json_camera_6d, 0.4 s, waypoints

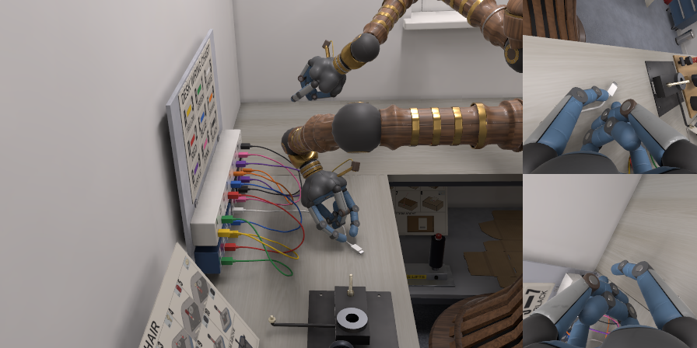R 117 -248 1899, -64 40 66, 59 80 9, 0, tips 0 27 137, 17 0 179, 0 -26 93, -17 0 178. L 226 157 1589, 46 87 -20, 36 -38 -85, 0, tips 0 -27 137, 17 0 179, 0 26 93, -17 0 179. Base. Camera 962, -6 -87 -49
{"right": {"position": [0.117, -0.248, 1.899], "rotation": [0.496, -0.444, 0.746, 0.589, 0.803, 0.086], "gripper": 0.000, "thumb": [0.000, 0.027, 0.137], "index": [0.017, 0.000, 0.179], "middle": [0.000, -0.026, 0.093], "ring": [-0.017, 0.000, 0.178]}, "left": {"position": [0.226, 0.157, 1.589], "rotation": [0.813, -0.325, 0.484, 0.355, -0.382, -0.853], "gripper": 0.000, "thumb": [0.000, -0.027, 0.137], "index": [0.017, 0.000, 0.179], "middle": [0.000, 0.026, 0.093], "ring": [-0.017, 0.000, 0.179]}, "base": [0.000, 0.000, 0.000]}

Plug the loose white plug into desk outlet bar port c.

{"right": {"position": [0.117, -0.248, 1.899], "rotation": [0.497, -0.444, 0.746, 0.589, 0.803, 0.086], "gripper": 0.000, "thumb": [0.000, 0.035, 0.121], "index": [0.018, 0.000, 0.179], "middle": [0.000, -0.025, 0.109], "ring": [-0.017, 0.000, 0.178]}, "left": {"position": [0.233, 0.180, 1.591], "rotation": [0.812, -0.326, 0.484, 0.356, -0.381, -0.853], "gripper": 0.000, "thumb": [0.000, -0.034, 0.122], "index": [0.017, 0.000, 0.179], "middle": [0.000, 0.024, 0.109], "ring": [-0.017, 0.000, 0.179]}, "base": [0.000, 0.000, 0.000]}
